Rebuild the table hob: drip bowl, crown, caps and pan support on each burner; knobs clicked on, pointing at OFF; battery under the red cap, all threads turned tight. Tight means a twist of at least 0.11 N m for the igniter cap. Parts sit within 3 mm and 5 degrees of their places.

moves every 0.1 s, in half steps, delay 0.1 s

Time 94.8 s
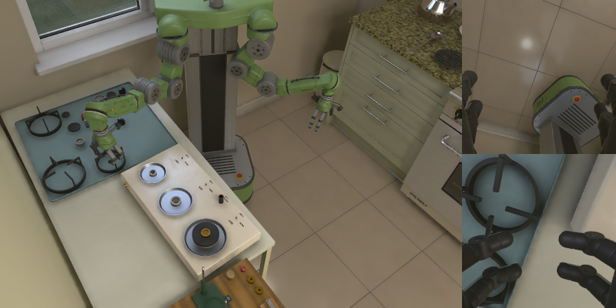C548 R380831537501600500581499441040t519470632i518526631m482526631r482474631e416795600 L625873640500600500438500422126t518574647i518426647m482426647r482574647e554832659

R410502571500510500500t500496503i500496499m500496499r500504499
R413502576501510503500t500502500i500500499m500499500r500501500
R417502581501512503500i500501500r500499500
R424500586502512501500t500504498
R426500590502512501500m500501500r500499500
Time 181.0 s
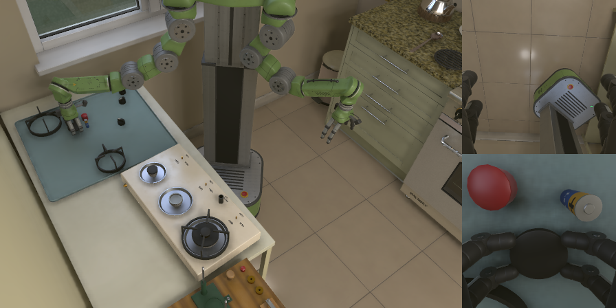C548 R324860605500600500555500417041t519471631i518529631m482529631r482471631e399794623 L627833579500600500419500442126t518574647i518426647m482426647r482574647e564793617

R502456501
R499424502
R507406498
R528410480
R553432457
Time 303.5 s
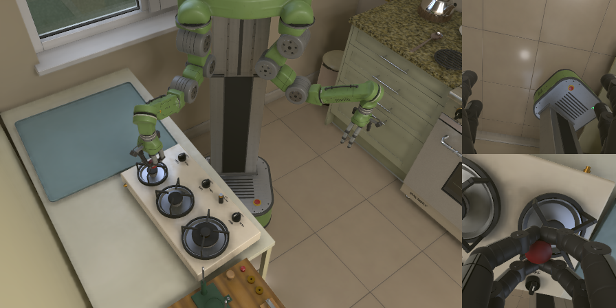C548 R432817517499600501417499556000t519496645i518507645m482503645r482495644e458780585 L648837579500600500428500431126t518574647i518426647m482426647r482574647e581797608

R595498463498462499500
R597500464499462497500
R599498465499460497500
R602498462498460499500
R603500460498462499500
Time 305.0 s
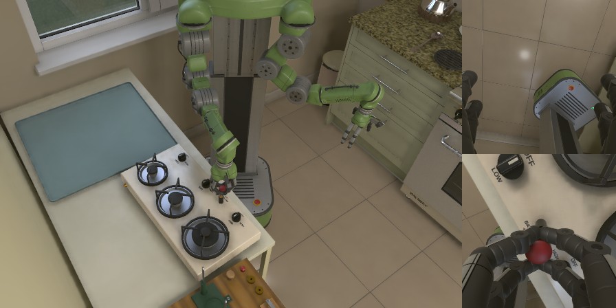C548 R499823491498600500403498477000t519496645i518507645m482503645r482495644e481777564 L649837579500600500428500431126t518574647i518426647m482426647r482574647e581797608

R496498503498500499500
hold
hold
hold
hold
R495500502
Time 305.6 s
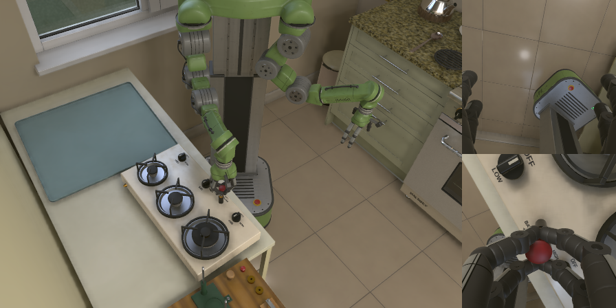C548 R498823491498600499403498476000t519496645i518507645m482503645r482495644e480777565 L649837579500600500428500431126t518574647i518426647m482426647r482574647e581797608

hold
R496500503
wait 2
R497500501
R494510499
R493522496499500502500
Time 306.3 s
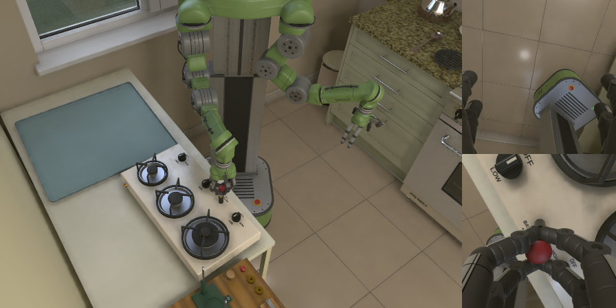C548 R498823491498600499403498476000t519496645i518507645m482503645r482495644e480777565 L649837579500600500428500431126t518574647i518426647m482426647r482574647e581797608

R494526499
R497524501
R499520502
R499518502
hold
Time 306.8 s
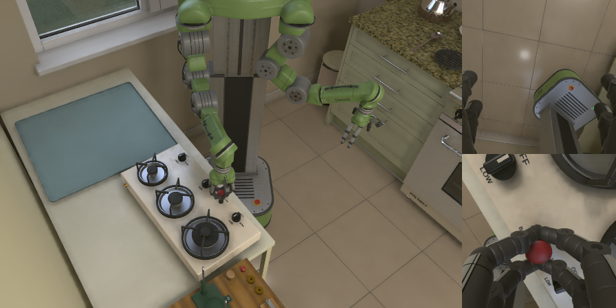C548 R497829491498600499403498476000t519496645i518507645m482503645r482495644e480781565 L649837579500600500428500431126t518574647i518426647m482426647r482574647e581797608

R498506504
hold
hold
R498506504498546499500
R498506504498590499500
R498506504498608499500
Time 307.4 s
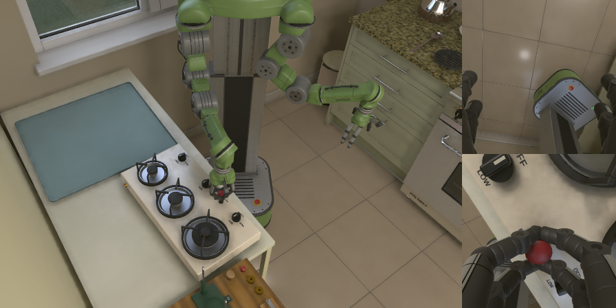C548 R497830490498600499401497488000t520496645i518507645m482502644r482495644e480782565 L649837579500600500428500431126t518574647i518426647m482426647r482574647e581797608

R499506502498612499500
R499506502498614499500
R499506502496612498500
R498506504496612498500
R498506504498612499500
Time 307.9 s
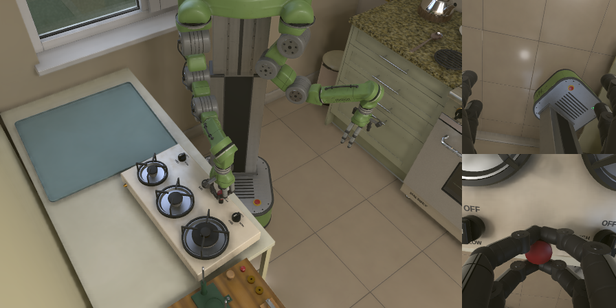C548 R497830490498600499437500577000t520497645i518507645m482502644r482496644e480787564 L649837579500600500428500431126t518574647i518426647m482426647r482574647e581797608

R498506504498612499500
R499506502498614499500
R497506501498612499500e502512496
R497506501498612499500e501504498
R496506503498612499500e500504500
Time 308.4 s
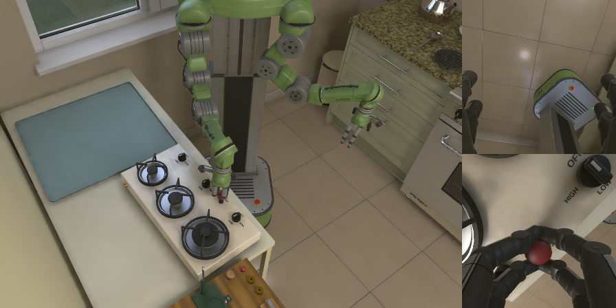C548 R497830491498600499533502594000t520497645i518507644m482502644r482496644e481791562 L649837579500600500428500431126t518574647i518426647m482426647r482574647e581797608

R496506503498612499500e499504502
R496506503498614499500e502504501
R496506503497612501500e502504501
R496506503497612501500e502502501
R496506503496612498500e500502500
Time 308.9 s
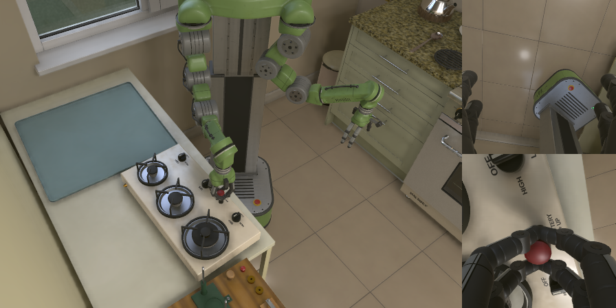C548 R497830491497600499598503522000t520497645i518506644m482502644r482496644e481791562 L649837579500600500428500431126t518574647i518426647m482426647r482574647e581797608

R497506501496612498500e500504500
R497506501498612499500e501504498
R497506501498614499500e501502498
R496506503496614498500e500504500
R496502503496612500500e499502502
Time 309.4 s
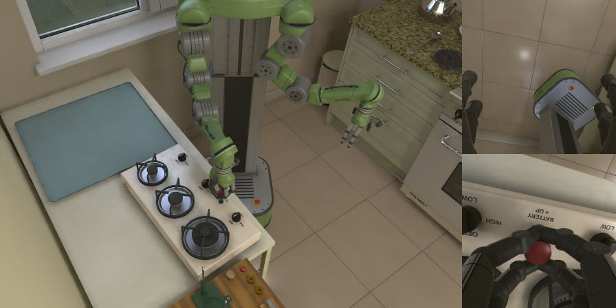C548 R497830491498600499570501428000t520497645i518506644m482502644r482495644e481791562 L649837579500600500428500431126t518574647i518426647m482426647r482574647e581797608

R496500504497610501500e500500500
R496500503498612499500
R496500503496604498500e499510497
R498500504497566501500
hold
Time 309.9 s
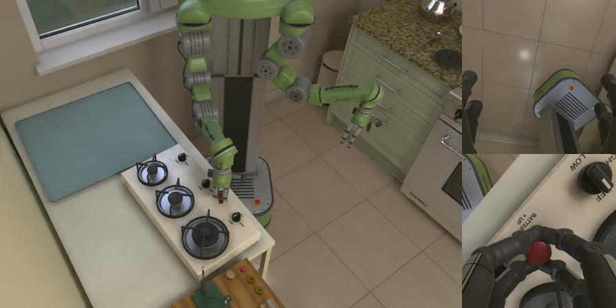C548 R497830490498600499477499403000t520497645i518506644m482502644r482495644e481792562 L649837579500600500428500431126t518574647i518426647m482426647r482574647e581797608

R498500504500504500500
hold
Ri500485493
Rt499503498i500491496m500492496r500509496
Rt499492500i500503500m500505500r500496500
